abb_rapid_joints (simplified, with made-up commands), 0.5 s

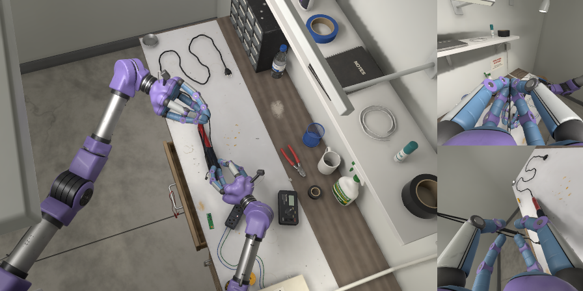R joints 18 15 90 94 -70 157, 737 -168 1013, 62 74 -26, -36 -2 -93, 34, tips 0 -27 179, 27 0 179, 0 27 179, -26 0 178. L joints 80 -8 34 121 -119 109, 737 -101 1373, -17 -97 -18, -72 0 69, 0, tips 0 10 180, 10 0 180, 1 -10 181, -9 0 182. Camera 178 -304 2380, 43 11 -90, 31 -95 3
T_ROB_R: MoveAbsJ [18.3,15.5,90.2,94.1,-69.8,156.7], v10, fine, tool0;
T_ROB_R: g_MoveTo 33.9;
T_ROB_R: Set_thumb [0.0,-26.9,178.8];
T_ROB_R: Set_index [26.5,0.0,179.0];
T_ROB_R: Set_middle [-0.1,26.6,178.6];
T_ROB_R: Set_ring [-26.4,-0.2,178.5];
T_ROB_L: MoveAbsJ [80.2,-8.0,34.0,120.9,-119.3,108.9], v10, fine, tool0;
T_ROB_L: g_MoveTo 0.4;
T_ROB_L: Set_thumb [0.0,10.0,179.6];
T_ROB_L: Set_index [10.0,0.3,180.0];
T_ROB_L: Set_middle [0.9,-10.0,180.8];
T_ROB_L: Set_ring [-8.9,-0.4,181.7];

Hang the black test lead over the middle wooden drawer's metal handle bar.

T_ROB_R: MoveAbsJ [13.4,29.1,94.1,106.8,-66.9,155.3], v200, fine, tool0;
T_ROB_R: g_MoveTo 34.1;
T_ROB_R: Set_thumb [0.0,-27.7,178.0];
T_ROB_R: Set_index [26.6,-0.6,178.7];
T_ROB_R: Set_middle [0.1,27.1,178.6];
T_ROB_R: Set_ring [-26.6,-0.3,178.5];
T_ROB_L: MoveAbsJ [72.0,-5.3,54.4,126.6,-128.0,125.2], v200, fine, tool0;
T_ROB_L: g_MoveTo 0.0;
T_ROB_L: Set_thumb [0.0,-6.3,169.9];
T_ROB_L: Set_index [-13.9,-0.2,164.9];
T_ROB_L: Set_middle [0.1,15.7,164.6];
T_ROB_L: Set_ring [17.5,-0.5,165.9];
